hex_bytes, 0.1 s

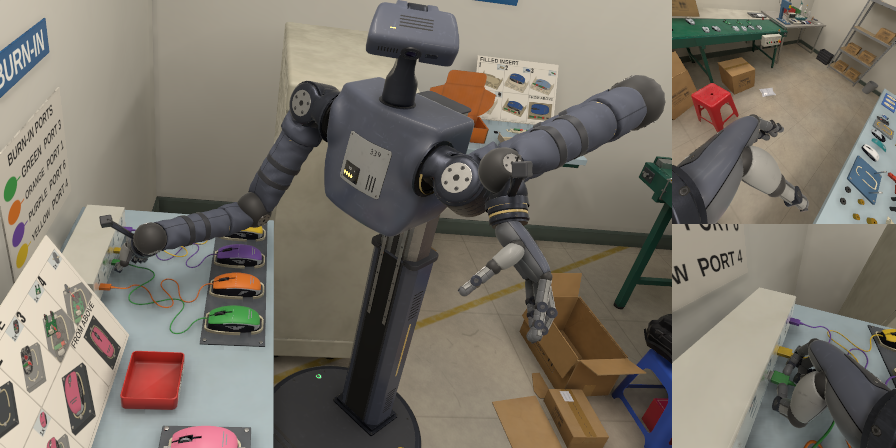R -423 961 1213, -47 88 -2, -4 0 100, 4, tips 18 32 107, 18 60 108, 7 44 68, -9 40 60, -21 40 55. L 318 526 657, -46 66 -59, -88 -24 42, 96, tips 15 12 123, 21 -106 124, 4 -106 125, -13 -107 122, -28 -104 102. Base. Camera 991, 7 53 85, 99 -14 0

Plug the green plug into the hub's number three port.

80E7F9802800800800FFF800800800800800800800800800800800800800800800800800800800800800000800800800800800800800800800800800800800800800800800800
